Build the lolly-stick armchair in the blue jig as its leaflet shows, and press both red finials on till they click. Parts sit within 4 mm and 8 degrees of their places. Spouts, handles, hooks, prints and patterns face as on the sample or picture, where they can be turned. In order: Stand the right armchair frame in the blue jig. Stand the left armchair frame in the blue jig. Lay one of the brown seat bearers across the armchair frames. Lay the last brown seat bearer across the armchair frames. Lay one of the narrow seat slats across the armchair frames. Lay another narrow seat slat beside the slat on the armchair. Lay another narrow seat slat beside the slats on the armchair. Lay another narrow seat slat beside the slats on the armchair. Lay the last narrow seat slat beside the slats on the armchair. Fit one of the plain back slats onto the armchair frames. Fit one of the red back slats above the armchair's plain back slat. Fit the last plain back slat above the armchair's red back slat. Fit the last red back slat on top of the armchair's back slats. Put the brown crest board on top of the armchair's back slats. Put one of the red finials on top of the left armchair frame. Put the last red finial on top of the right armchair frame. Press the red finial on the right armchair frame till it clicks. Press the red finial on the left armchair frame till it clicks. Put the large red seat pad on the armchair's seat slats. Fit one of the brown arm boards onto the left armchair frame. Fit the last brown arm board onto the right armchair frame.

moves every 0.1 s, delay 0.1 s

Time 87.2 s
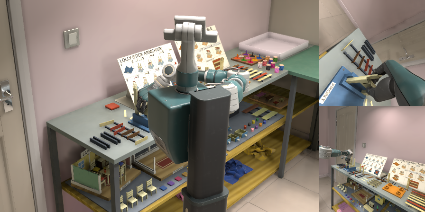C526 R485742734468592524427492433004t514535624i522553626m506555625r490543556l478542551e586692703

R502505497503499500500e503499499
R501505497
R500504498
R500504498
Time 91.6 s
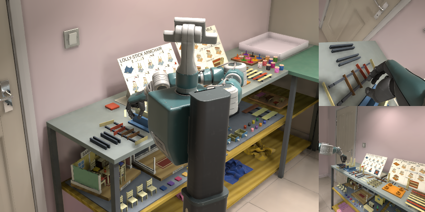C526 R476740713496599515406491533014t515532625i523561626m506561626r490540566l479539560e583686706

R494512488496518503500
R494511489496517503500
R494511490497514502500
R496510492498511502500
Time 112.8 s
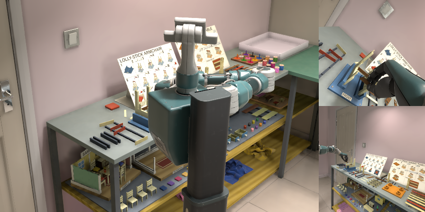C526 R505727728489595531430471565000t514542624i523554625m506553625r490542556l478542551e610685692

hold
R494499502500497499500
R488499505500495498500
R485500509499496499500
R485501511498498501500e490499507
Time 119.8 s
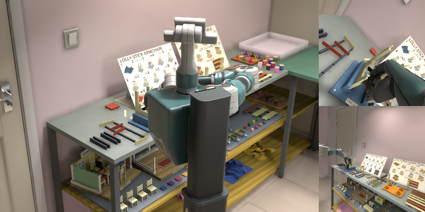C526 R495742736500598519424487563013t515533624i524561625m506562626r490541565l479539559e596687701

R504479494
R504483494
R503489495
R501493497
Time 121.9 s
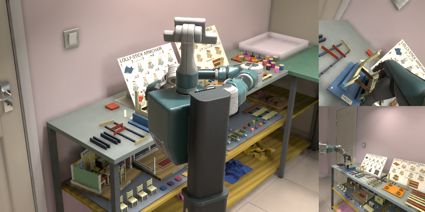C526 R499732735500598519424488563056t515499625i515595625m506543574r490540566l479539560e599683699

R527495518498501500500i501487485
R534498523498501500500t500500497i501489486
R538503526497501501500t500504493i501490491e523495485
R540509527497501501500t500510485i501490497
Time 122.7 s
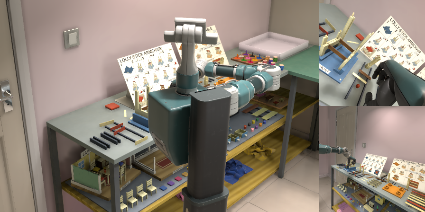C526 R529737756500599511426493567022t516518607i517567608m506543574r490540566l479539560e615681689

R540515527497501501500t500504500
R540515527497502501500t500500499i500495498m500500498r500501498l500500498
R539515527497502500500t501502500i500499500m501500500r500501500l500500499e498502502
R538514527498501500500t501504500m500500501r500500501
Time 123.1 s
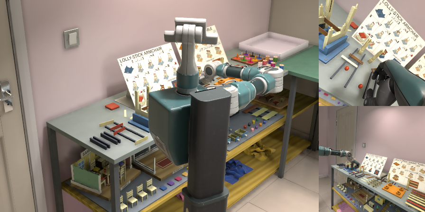C526 R547744768499600505428496569014t517524606i518563607m506543573r490540565l479539559e617683687

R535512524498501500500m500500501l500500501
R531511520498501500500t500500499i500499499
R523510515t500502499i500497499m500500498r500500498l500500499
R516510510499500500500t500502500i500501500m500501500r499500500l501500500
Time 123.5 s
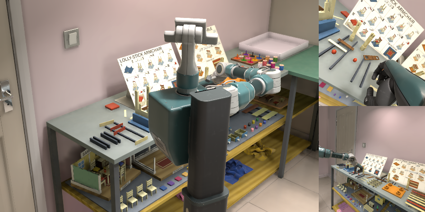C526 R561749778499600502429498570011t517527606i518564607m506543574r490540566l478539559e615685689

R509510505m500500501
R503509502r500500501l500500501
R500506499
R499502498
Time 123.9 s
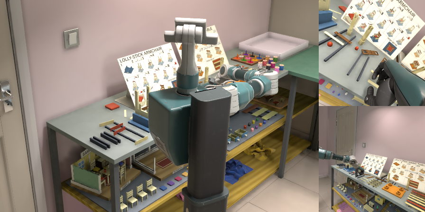C526 R565754780498600501429498570009t517530606i518565607m506543575r490540566l479539560e613687690

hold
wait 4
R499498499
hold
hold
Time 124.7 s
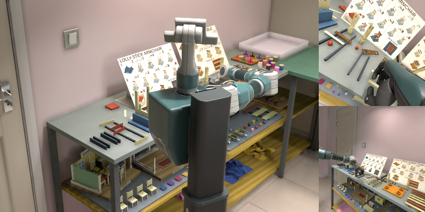C526 R565754780499600501429498570009t517530606i518565607m506543575r490540566l478539560e613687690

R499499499
R500501503
R500502509
R500504516
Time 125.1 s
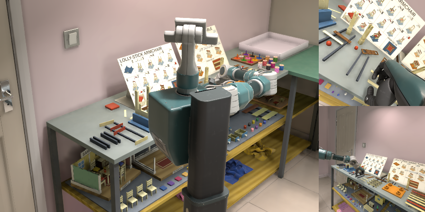C526 R565754782499600501429498570009t517530606i518565607m506543575r490540566l478539560e612688691

R500505520501499500500
R501504517
R501502511500499500500
R500500504
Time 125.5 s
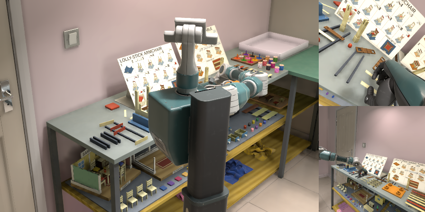C526 R565757790498600501428498569009t517530606i518565607m506543575r490540566l478539560e604691696

hold
hold
hold
hold
R500501498
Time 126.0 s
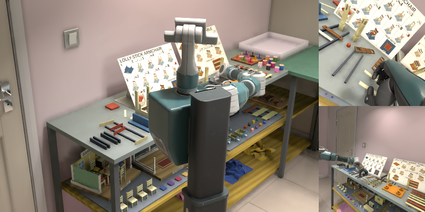C526 R565757790498600501428498569009t517530606i518565607m506543575r490540566l478539560e602691697

R500503498
R499504498
R499504499
R499504499
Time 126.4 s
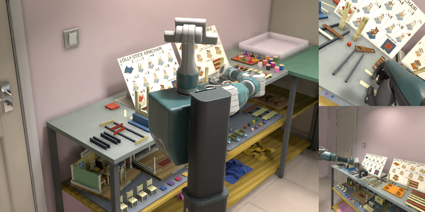C526 R565758790498600501428498569009t517530606i518565607m506543575r490540566l478539560e602692697

R499505498
R500505498
R500505498
R499504498
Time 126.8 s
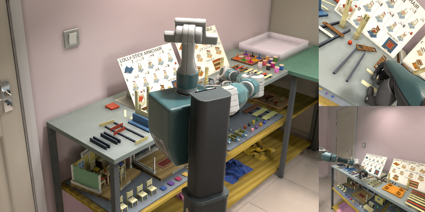C526 R565761790498600501428498569009t517530606i518565607m506543575r490540566l478539560e601693697

R499504498
R499503498e495500502
R499503498
hold
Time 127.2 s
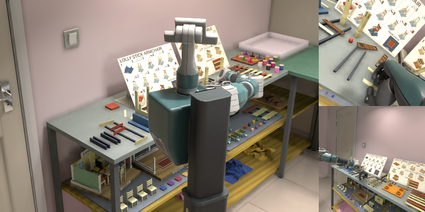C526 R565763790498600501428498569009t517530606i518565607m506543575r490540566l478539560e600694697

R500502498
R500501498
R499501498
R499501498
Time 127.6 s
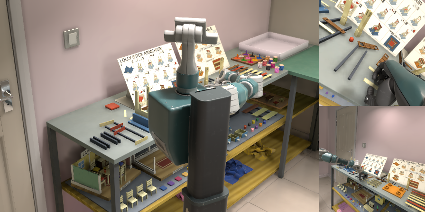C526 R565765790498600501428498569009t517530606i518565607m506543575r490540566l478539560e600694697

R500502498t500499500
R499499498
hold
hold
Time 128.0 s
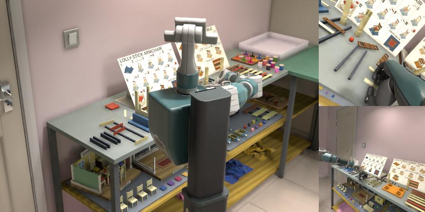C526 R565765790498600501428498569009t517530606i518565607m506543575r490540566l478539560e599694698

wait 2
Rt500500501
R500499499t500504500i500495500
hold
R499499500t500504500i500495500
R499499499i500495500
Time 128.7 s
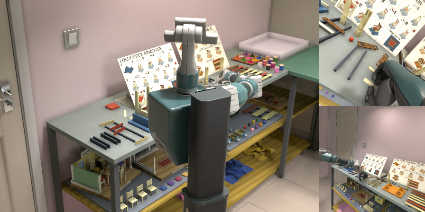C526 R565765790498600501428498569005t517532606i518561608m506543575r490540566l478539560e599694698

Ri500495500
R500500498t500502500i501495500
Rt500503500i501495500
Rt500499500i500499500
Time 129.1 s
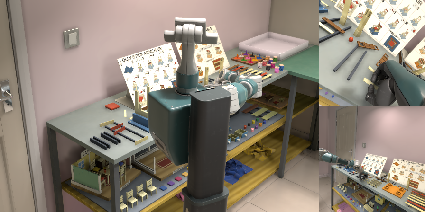C526 R565765791498600501428498569000t518535606i519556608m506543574r490540566l478539560e599695698

Rt500501499i500498499m500500499r500500499l501500499
Rt500503498i500497498m500500497r500500497l501500497
hold
R500497498t501504498i501496498m500500497r500500497l501500497
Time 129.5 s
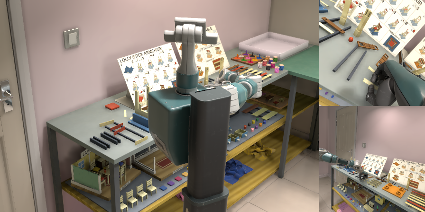C526 R565765791498600501428498569000t517534606i519555608m506543573r490540565l479539558e599695698

R500492498m500500497r500500497
R499484497m500500497r500500497l500500498
R497477495
R491475491m500500497r500501497l500501498
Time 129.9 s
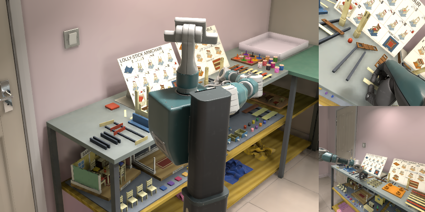C526 R565762791498600501428498569000t518534606i519555608m506543569r490540561l479539555e600693697

R482477484501500500500
R472479476
R465479470501500501500m500501498r499501499l500501499
R462478467e513486493
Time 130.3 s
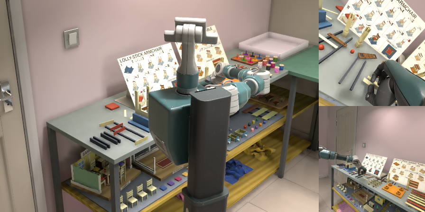C526 R558752785498600502428498569000t518534606i519555608m506543567r490541559l479540553e607688694

R461478467500500501500e508487496
R460478467501500502500e506489497
R459479466
R460479466
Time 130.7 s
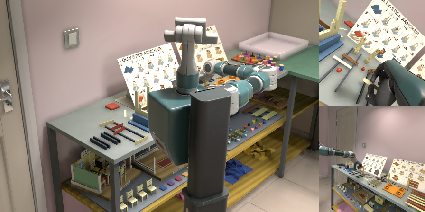C526 R542743772497600504428495569000t518534606i519555608m506544565r490541558l478541553e612682691

R460478467500500501500
R460478467
R460479466501500501500
R460481466501500501500
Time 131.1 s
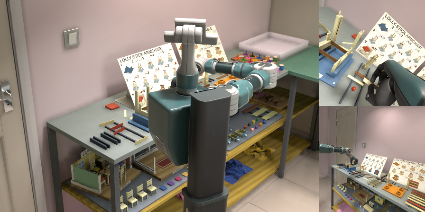C526 R525734759495600504428494569000t518534606i519555608m506544565r490541558l478541553e611680692

R459482466501500502500
R460488467e483497511
R462497468e481497512
R467504472501500501500
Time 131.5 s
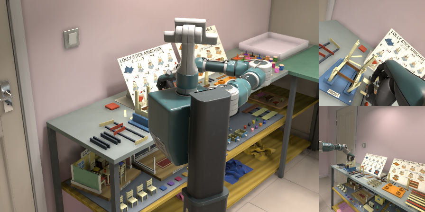C526 R507727745493600506428491569000t518534606i519555608m506544565r490541558l478541553e606678696

R474507478
R482507484
R489507489
R493505493
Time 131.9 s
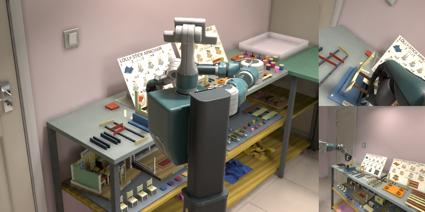C526 R496730736492599507428490569000t518534606i519555608m506544565r490541558l478541553e599679700

hold
hold
hold
hold
hold
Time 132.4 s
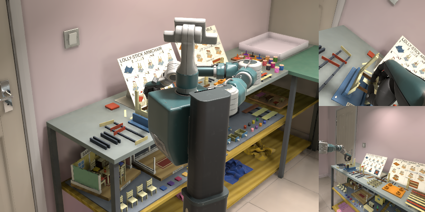C526 R494731734492599507428490569000t518534606i519555608m506544565r490541558l478541553e598680700

R500500500
hold
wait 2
R493500505505501505500
R487501511509501511500
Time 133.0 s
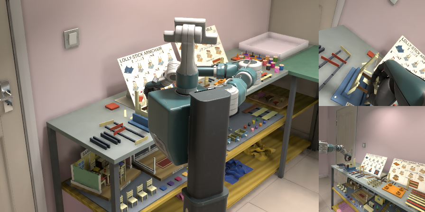C526 R494731735492599507428490569000t518534606i519555608m506544565r490541558l478541553e598680700

R483503515511500513500
R483503515511500513500
R486505510509500510500
R492506505506500506500
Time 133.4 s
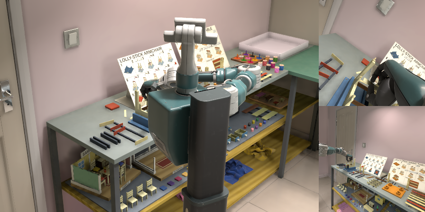C526 R488732741476595521432468566000t518534606i519555608m506544565r490541558l478541553e597686700

R497507501503500503500
R499508499
R499510499
R499512499e499503500
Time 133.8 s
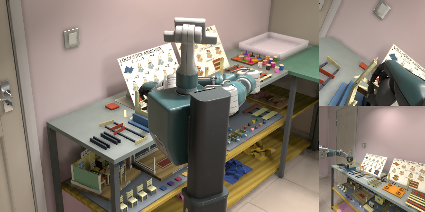C526 R486735743471592526434461564000t518534606i519555608m506544565r490541558l478541553e597690700

R498514501
R496514502
R495512503
R495508503
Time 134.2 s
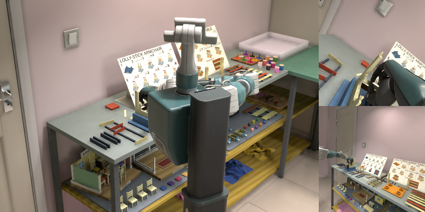C526 R485741744471592526434461564000t518534606i519555608m506544565r490541558l478541553e595693700

R496505502
R498503499
R500502498
R501501497
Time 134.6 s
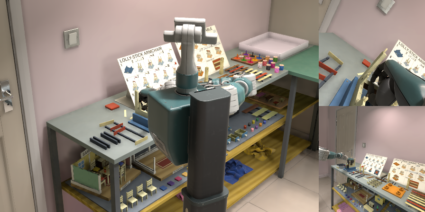C526 R483744745471592526434461564000t518534606i519555608m506544565r490541558l478541553e594694700

R502500497
R503500498
hold
R500500498
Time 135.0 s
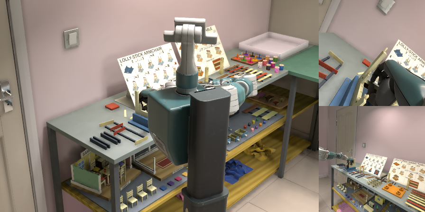C526 R484744745471592526434461564000t518535606i519556608m506544565r490541558l478541553e594695700

hold
hold
hold
R500499498t500502500i500497499
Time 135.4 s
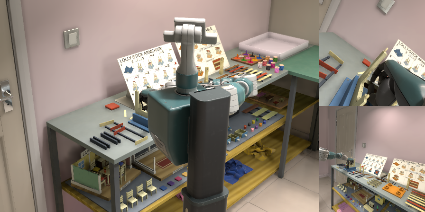C526 R484744745471592526434461564000t518535606i519556608m506544565r490541558l478541553e595695700

R499498498t500499500i500499500
R499497499i500501500
R499495499t500498500i500502500
R500493498t500497500i500505499m500500501r500500501l500500501
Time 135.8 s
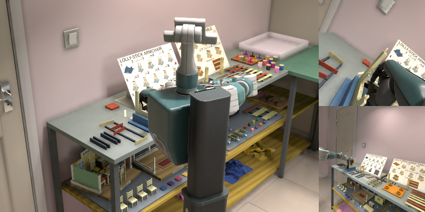C526 R484744745471592526434461564001t518535606i519556609m506544565r490541558l478541553e594694700

R502491497t500494501i499508499m500499505r500498503l500499503
R503481497t500496501m500500506r501498503l500499504
R505471498m500500506r500498503l500500503
R511464500500500499500m500500504r500500502l500500502e512476498
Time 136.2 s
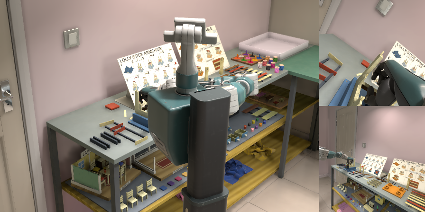C526 R485740744471592526434461565009t518530606i518564608m506544569r490540561l478540555e596692700

R519464503499500498500m500500503r500500502l500500502
R531471507498501497500r500500502
R542483511497502496500r500500502l501500501
R548497515496502496500
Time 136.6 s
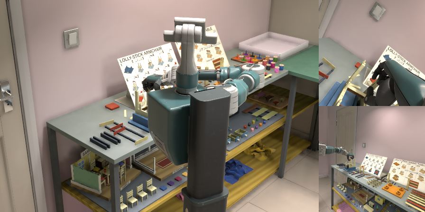C526 R493726746473593525434463565010t518529607i518565608m506544574r490539563l478540558e603683698

R548509518496502496500r500501501l501499501
R546517521496502495500r500501501
R544519523497501495500r500501501
R542520525497501495500e510498492
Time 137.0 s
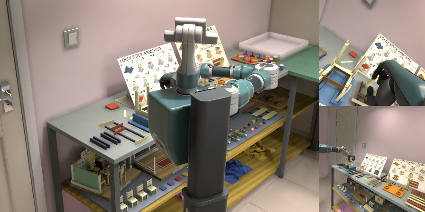C526 R514728754480596520434471569010t518529607i518565608m506544574r490540565l479539559e614680690

R541521527496502495500e506498495
R540520531496502496500e501501499
R538520533497502496500e496501504
R535520535497502495500e491505507
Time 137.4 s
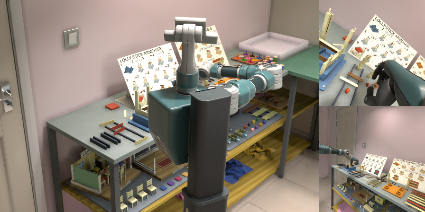C526 R532737766486598515434480572010t518529607i518565608m506544574r490540566l479539559e616680688

R533519537497502495500e486506511
R531520538497501495500
R528518540497501496500
R524517537497501496500
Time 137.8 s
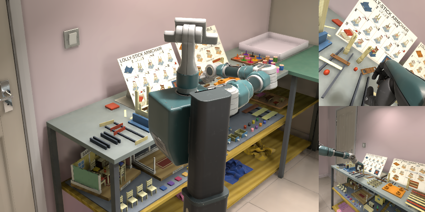C526 R547746782493599510434488575010t518529607i518565608m506544574r490540566l479539559e611682692

R519514532498501496500
R514512524499501497500
R510511516500501498500
R505510508
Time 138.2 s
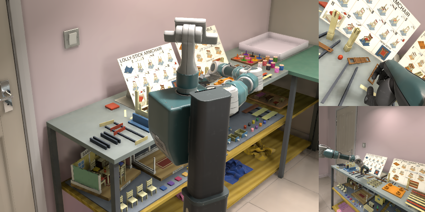C526 R556753796498600505435494576010t518529607i518565608m506544574r490540566l479539559e598688700

R501509501
R500505499
hold
hold
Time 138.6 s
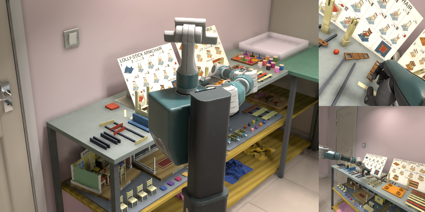C526 R558757798499600506435495576010t518529607i518565608m506544574r490540566l479539559e594691701

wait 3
R499498497
R499497496
hold
hold
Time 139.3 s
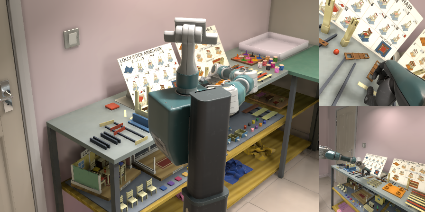C526 R558757798499600506435495576010t518529607i518565608m506544574r490540566l479539559e595690701

hold
R499501498
R500503498
R500504497499500499500
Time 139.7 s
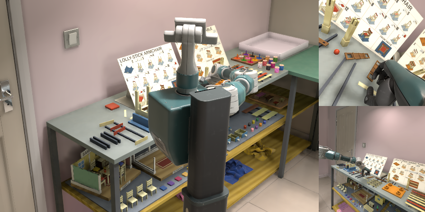C526 R558758798499600506435495576010t518529607i518565608m506544574r490540566l479539559e595690701

R500504497
R500504497
R501504497
R501504498
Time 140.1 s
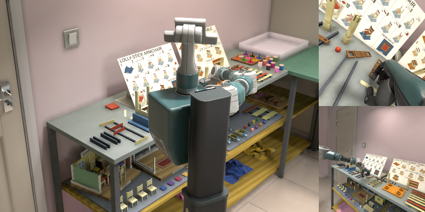C526 R558760797500600505435496576010t518529607i518565608m506544574r490540566l479539559e594692701

R501504498499500499500
R500505498
R499505498500500500500
R499504498
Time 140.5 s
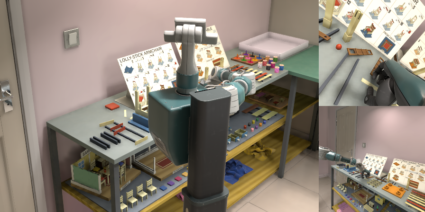C526 R558762797500600504435497576010t518529607i518565608m506544574r490540566l479539559e593693701

R499503498
R499502497
R499501497
R500501498
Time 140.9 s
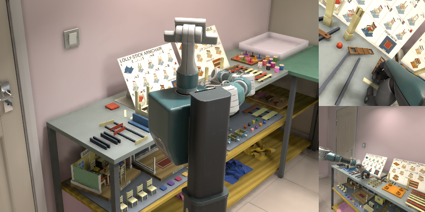C526 R558764797500600504435497576010t518529607i518565608m506544574r490540566l479539559e592694701

R500501498
R499501498
R499499498
hold
hold
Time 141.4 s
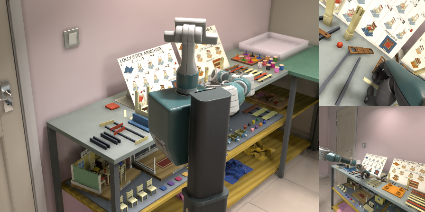C526 R558765797500600504435497576010t518529606i518565608m506544574r490540566l479539559e592694701

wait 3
R500499498t500505500i500495500
hold
Ri501495500
R499500498i501495500
Rt500501500i501495500
